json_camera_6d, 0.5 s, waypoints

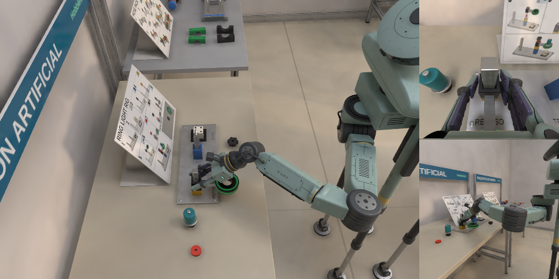R -48 148 1282, -76 44 49, 0 -74 67, 43. Camera 1979, -4 -67 -74
{"arm": {"position": [-0.048, 0.148, 1.282], "rotation": [-0.654, -0.511, -0.558, 0.004, -0.740, 0.672], "gripper": 0.043}}

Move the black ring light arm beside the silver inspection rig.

{"arm": {"position": [-0.048, 0.148, 1.281], "rotation": [-0.654, -0.509, -0.559, 0.002, -0.741, 0.672], "gripper": 0.000}}
